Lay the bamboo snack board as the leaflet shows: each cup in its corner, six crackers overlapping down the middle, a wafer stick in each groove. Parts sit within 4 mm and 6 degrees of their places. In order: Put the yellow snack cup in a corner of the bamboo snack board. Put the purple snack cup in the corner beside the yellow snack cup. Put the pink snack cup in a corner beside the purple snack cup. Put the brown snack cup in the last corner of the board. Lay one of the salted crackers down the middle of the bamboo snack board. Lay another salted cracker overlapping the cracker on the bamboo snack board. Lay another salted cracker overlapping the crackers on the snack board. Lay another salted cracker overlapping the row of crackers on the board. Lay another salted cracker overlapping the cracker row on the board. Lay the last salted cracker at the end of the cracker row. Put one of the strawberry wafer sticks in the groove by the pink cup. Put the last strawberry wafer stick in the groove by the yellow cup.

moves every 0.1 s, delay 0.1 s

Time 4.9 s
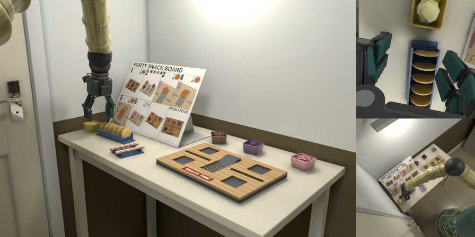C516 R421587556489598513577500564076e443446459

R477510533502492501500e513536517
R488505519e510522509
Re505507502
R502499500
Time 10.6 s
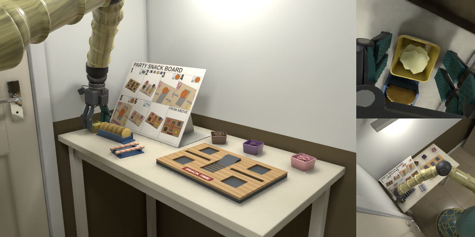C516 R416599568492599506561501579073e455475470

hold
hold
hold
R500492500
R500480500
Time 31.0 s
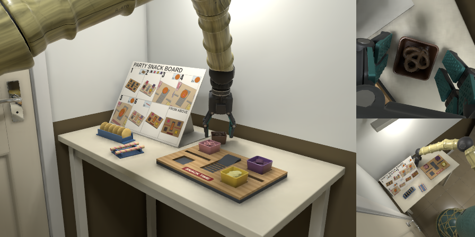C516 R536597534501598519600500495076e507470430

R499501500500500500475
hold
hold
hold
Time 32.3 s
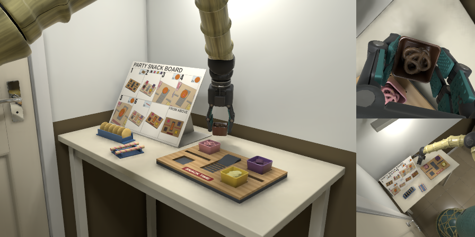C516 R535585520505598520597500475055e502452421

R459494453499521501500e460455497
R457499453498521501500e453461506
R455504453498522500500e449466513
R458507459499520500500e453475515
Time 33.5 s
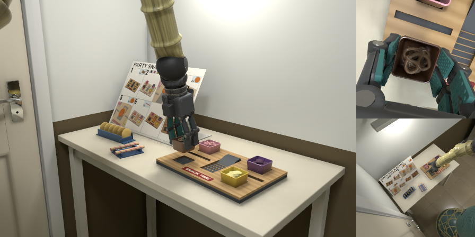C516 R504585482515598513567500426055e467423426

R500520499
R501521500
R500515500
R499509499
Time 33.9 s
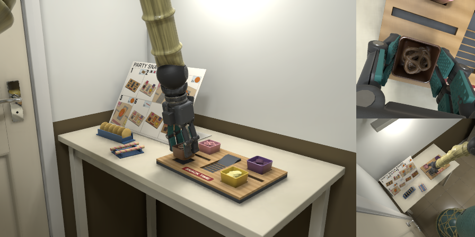C516 R504592482515598513567500426055e468428430

R499506499
hold
hold
R500500500
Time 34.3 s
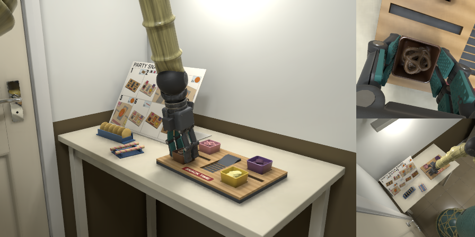C516 R504595482515598513567500426055e468430432

hold
hold
hold
R500500500500500500521
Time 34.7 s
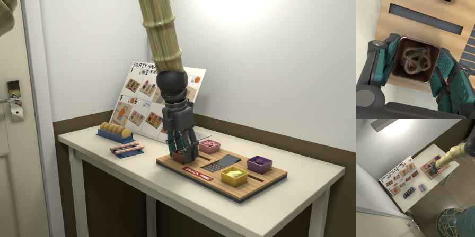C516 R504595482515598513567500426055e468430432

hold
hold
hold
R500493501
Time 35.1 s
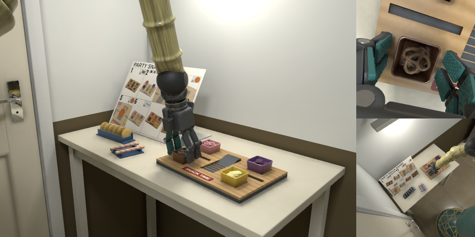C516 R504595482515598513567500426076e468430432

R500481501500501500500
R492473507499506500500
R478470520499513501500
R466477533498519503476e461492514
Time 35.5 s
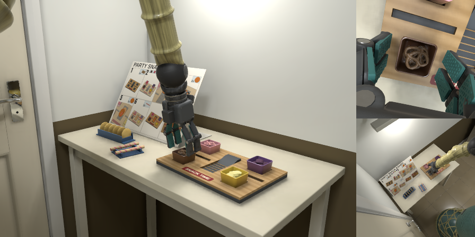C516 R503588483515598512564500423076e464425430

R460487541498521503500e458501524
R459496543498521503500
R456499544499522503500e462511529
R455500544500522504500e478512521
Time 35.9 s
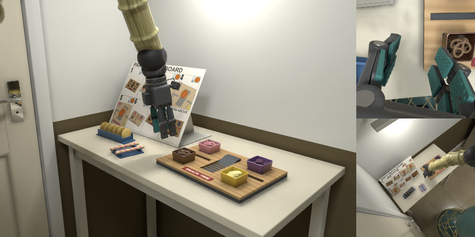C516 R487582499514599505537499407052e445424439

R457501543500521504500e494513516
R458502543500521504500e503515514
R459502543500522503500e508517513
R457502544500522503500e512520514
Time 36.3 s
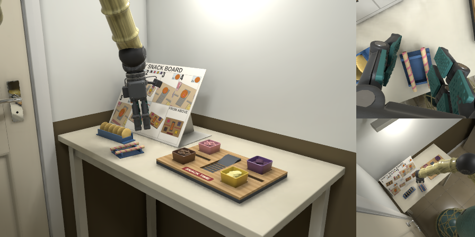C516 R467582518511599500505500400052e439430448

R457502544501522504500e514522515
R458503543501522504500e515525516
R458504542502522503500e516528516
R458504543502522503500e514530517
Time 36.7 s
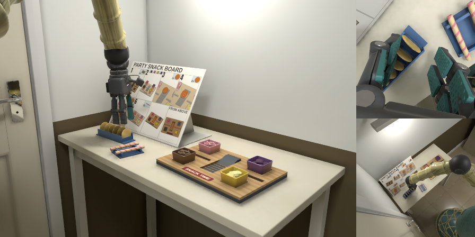C516 R448583538506600497471499404052e444440455

R458503543502521503500e507531519
R462503539502520503500e498528519
R468503533502517503500e487521517
R477502522502511502500e486513512
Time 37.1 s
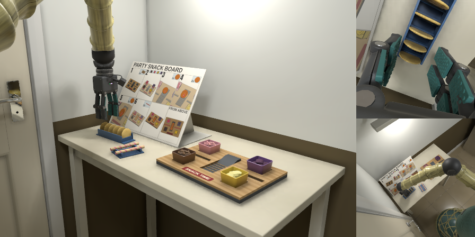C516 R430585556501600498442499419052e446454463

R490501509
hold
R502500499501500500500
hold
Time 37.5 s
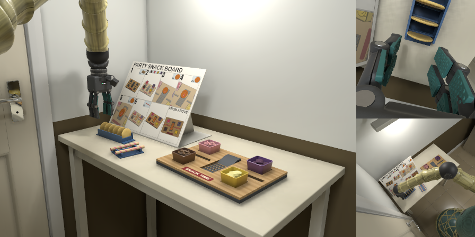C516 R423585562500600499434499425052e442457467

R498505499
R498514497500499500500
R498520496
R499519498501499500500e506511504
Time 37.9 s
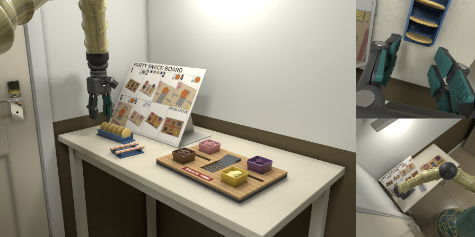C516 R423588561500600500434500425052e441458467

R499513499e508510503
R500506500e504505501
hold
hold
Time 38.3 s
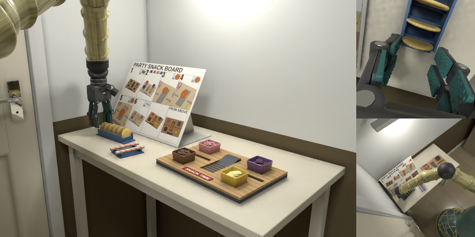C516 R423594561500600500435500424052e443462469

hold
R500501499
hold
R500501500
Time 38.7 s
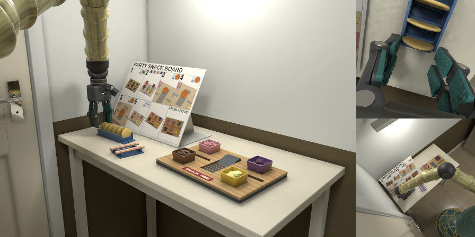C516 R423595561500600501435500424052e443462468

R500502500
R500502500
R500502500
R500502500
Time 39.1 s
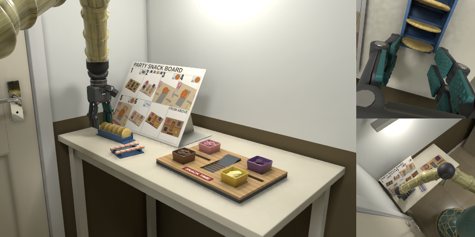C516 R423595561500600501435500424052e443462469

R500502500
R500502500
hold
R500500500
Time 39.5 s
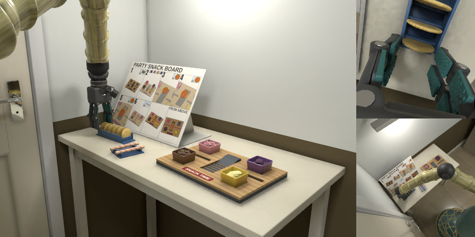C516 R423596561500600501435500424052e443463469

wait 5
R499499499
R499499499500500500490
R499499500500500500489
hold
hold
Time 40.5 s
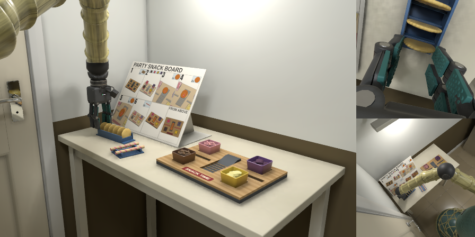C516 R423596561500600501435500424045e443462469

hold
hold
R500488500
R501475498500499500500
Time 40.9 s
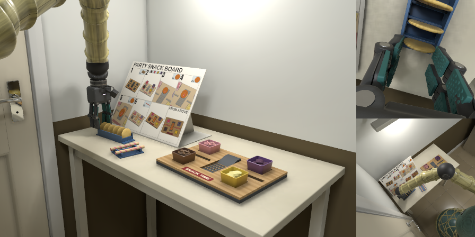C516 R423595561500600500435500424045e443463469

R510465491501494501500
R522464482502488503500e532474474
R536473473502484504500e549479468
R546485465501483504500e557486465
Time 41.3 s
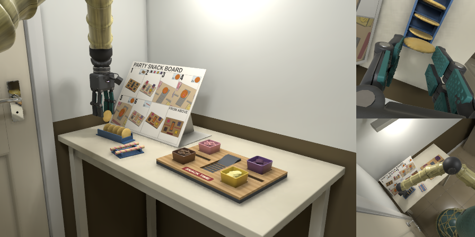C516 R429581555498600503445501416045e449453462

R549494462501482504500e559493463
R549498461501482504500e559499461
R549501460501482504500e558504460
R549501461501482504500e555508460
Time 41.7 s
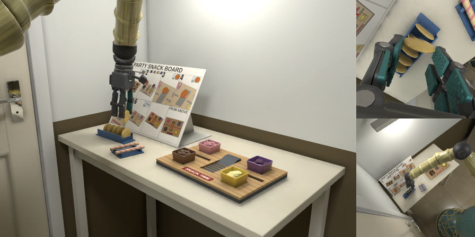C516 R450579539490599504470501405045e474449445

R550502461500482504500e553511458
R548503461500483504500e549515458
R548503461500483504500e546517457
R549503460499482504500e542518457
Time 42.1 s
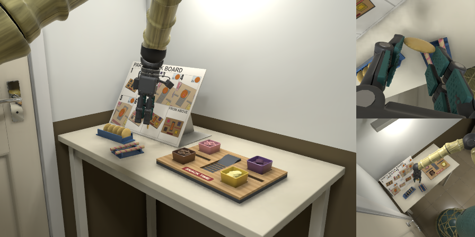C516 R472579522483599501497501400045e498453427

R549503461499482504500e538520459
R549505461499482504500e533520460
R549505461498482504500e529520461
R548504461498482504500e525520465
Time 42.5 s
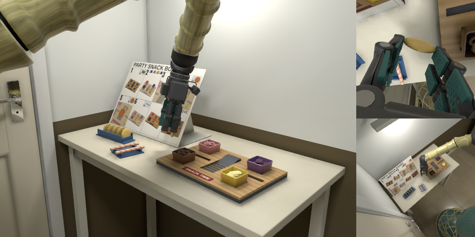C516 R494581505477597495524501403045e516461407

R548505461497482504500e521518467
R548505461497483503500e517516471
R549505462497483503500e514515473
R548505462497482503500e512514476
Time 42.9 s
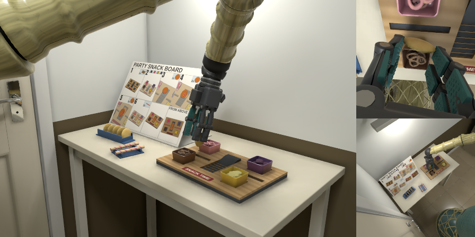C516 R516583488474595485550500413045e526470392

R541504467497485502500e509511482
R532503475497488502500
R517501486498493501500
hold
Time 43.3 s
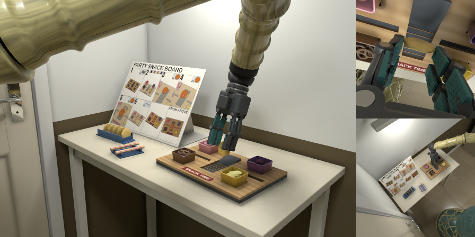C516 R533585474473593477567501425045e531475383

hold
hold
hold
hold
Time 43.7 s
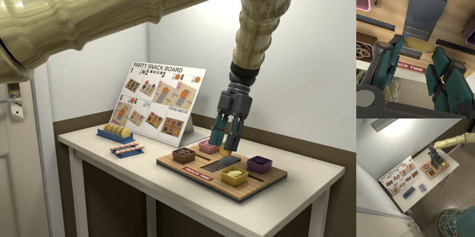C516 R533585474474594476567500426045e531475382

R499508502
R498515504
R498516503
R499512501
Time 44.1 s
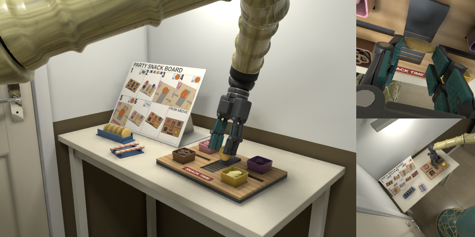C516 R532589475474593476567500426045e531477384

R499507500
R500505500
R501503501
R501503502
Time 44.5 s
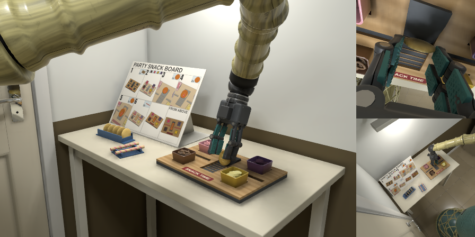C516 R532592475474594476567500426045e531478386

R502504502e501505501
R502504503e501505501
R502504502e501505502
R502505502
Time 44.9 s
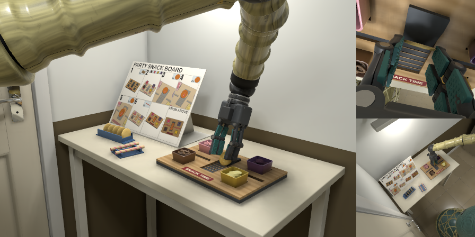C516 R534593477474594476567500426045e531480387

R501505502
R501505501
hold
R499502500500500500500
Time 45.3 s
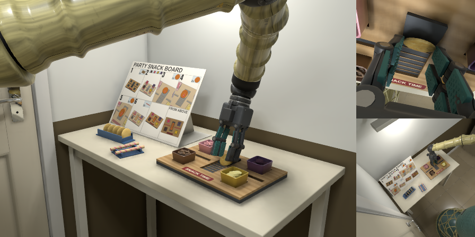C516 R535594478474594477567500426045e531481388

hold
hold
R500499500500500500500
hold
R499500500
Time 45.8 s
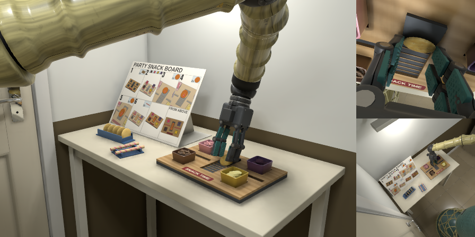C516 R535594478474594477567500426045e531481388

hold
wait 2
R499500500500500500510
R499500500500500500507
hold
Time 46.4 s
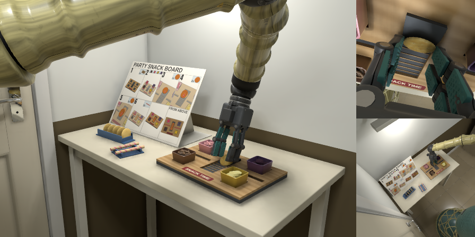C516 R535595478475594477567500426046e531481388

R500499500
R499492500500499500500
R498480501500498500500
R487473508501493499500
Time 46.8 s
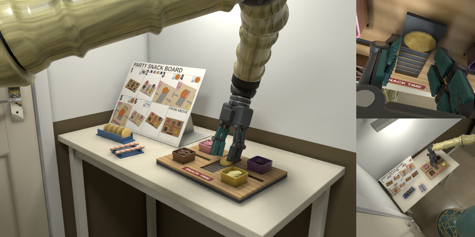C516 R535593478475594477568500426052e531480388

R470474521502485498500e491484513
R457481532503479497500e488487525
R453490537504477497500e485489533
R451496537504477498500e484492536
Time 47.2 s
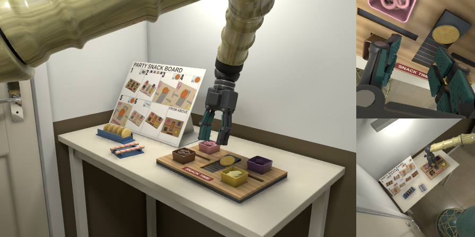C516 R523583486482595475581500442052e527473393

R450499537504478498500e484496537
R450500538505478498500e483497537
R450501537505478499500e482499536
R450501538505478500500e481501536
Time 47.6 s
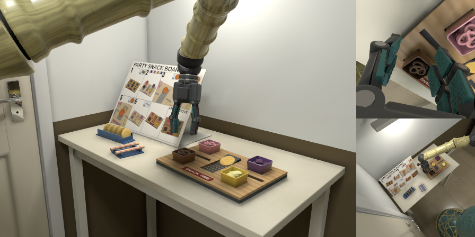C516 R502582502494597477596500473052e519471409

R450501538505478500500e480502536
R450502538505478500500e479503535
R451503537506478500500e479506534
R450502537506478501500e479508533
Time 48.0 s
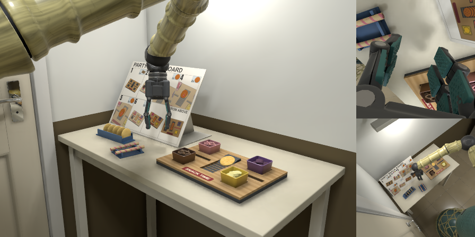C516 R479583518501598482600500507052e510471426

R450502537505477501500e478510533
R451503537505478502500e477511533
R451504538505478502500e476513532
R450504538505478503500e476515530
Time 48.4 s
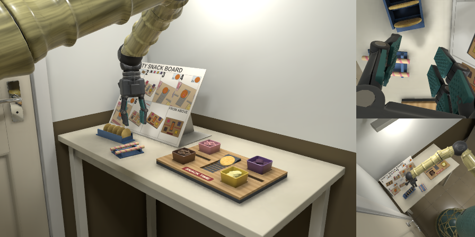C516 R457584535504599491591500541052e499475441

R451503537505478503500e475517530
R455503534504480503500e476516527
R462503529504483503500e479514522
R475502519503488502500e487511514
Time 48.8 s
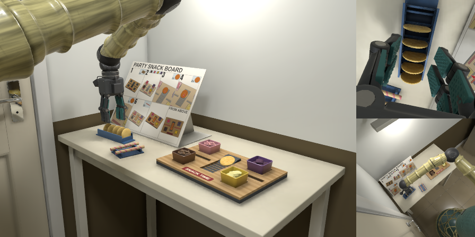C516 R435586551502600497573501569052e488483454

R490500508
hold
hold
hold
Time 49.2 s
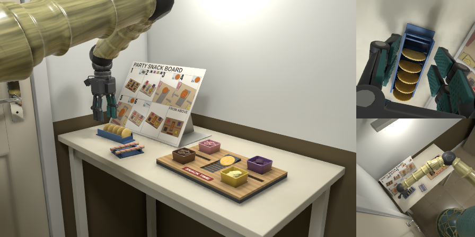C516 R428586556500600499565500576052e484485458

hold
R498509503
R497517505
R497518504
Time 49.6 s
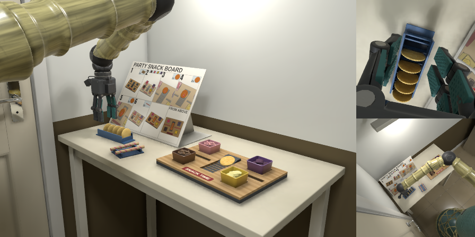C516 R428588556500600500565500576052e484486459

R499514502
R500511500e501508501
R500508499e503509500
R500505500e501504500
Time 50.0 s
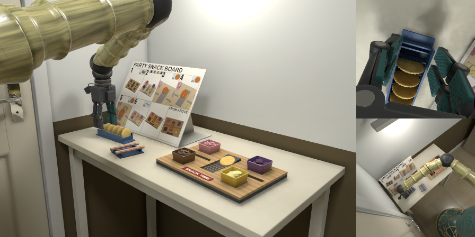C516 R427595557500600500565500576052e482490461

hold
hold
R500501500500499500490
hold
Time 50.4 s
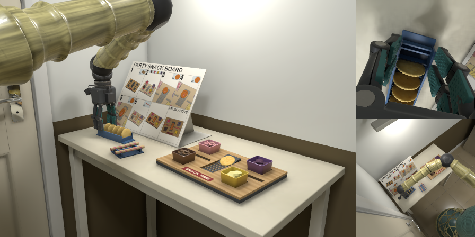C516 R427596557500600500565500576052e482491461

R499501500500500501500
hold
hold
R500501500500500500496
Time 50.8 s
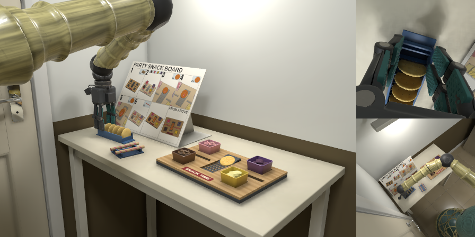C516 R427596557500600500565500576045e483491461

hold
hold
R499490500
R501477499500499501500
R508466493501494502500e514483485
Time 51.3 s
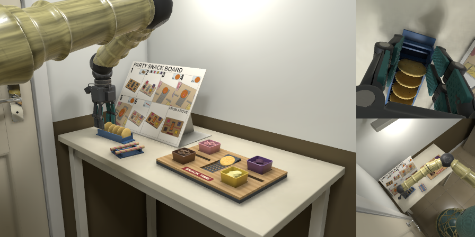C516 R427593557500600500564500576045e483490461

R518465484502489502500e526484475
R532473474502485503500e538490465
R541485466502483504500e544496458
R545493463502482505500e546501454
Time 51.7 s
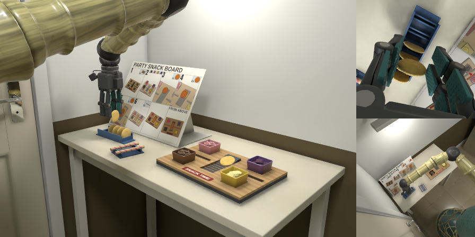C516 R438580549496600503549499587045e493483450

R546497462501482505500e544507453
R546500462500482504500e540511454
R546502461500482504500e537513453
R546503461500482504500e534514452
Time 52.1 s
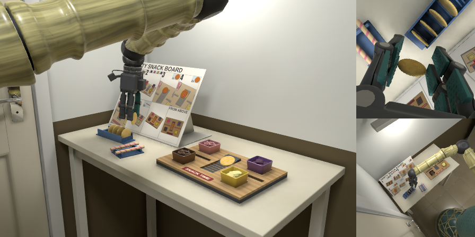C516 R458578533489599503524500597045e513485429

R546503461500482505500e530514453
R546503462500482505500e526514454
R546503462500482504500e523515455
R545504461499482504500e519513458
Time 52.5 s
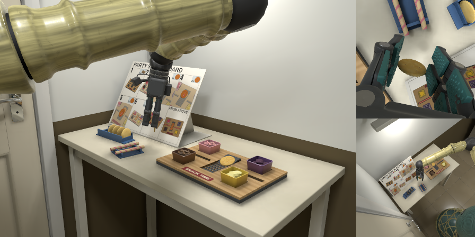C516 R478580516481598500496499600045e527491408

R545504461498482504500e516512460
R545504462498482504500e513512464
R546505461498482504500e511511466
R546505461498482504500e509510468
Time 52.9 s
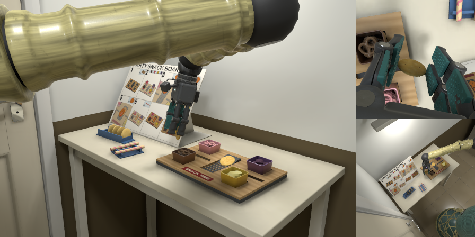C516 R499581499476597492469500595045e534497390

R546505462498482504500e507509472
R546505462497482504500e506510473
R544505463497483503500e504506478
R538504467497485502500e503505482
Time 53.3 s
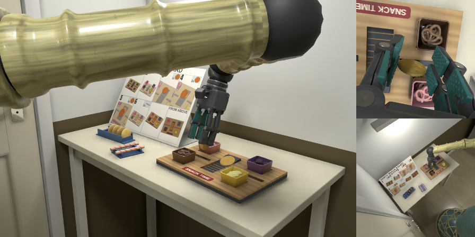C516 R519583482473595483444499583045e538502376

R530503475497488502500
R516502487498493501500
R504501497
hold
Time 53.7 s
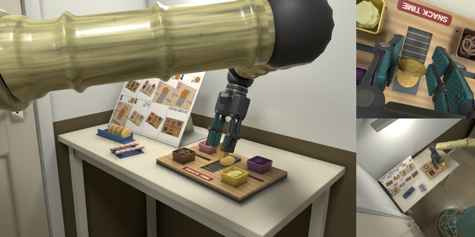C516 R530585473473593476433499574045e539503369

hold
hold
hold
R499508502500500499500
R499515504
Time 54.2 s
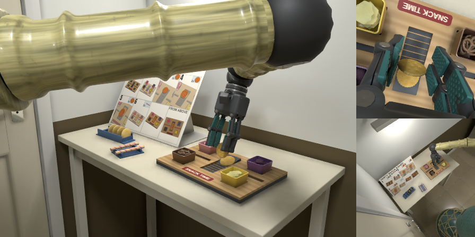C516 R530585473473593476433500574045e539503369

R499515503
R499511501
R499508500
R500505500
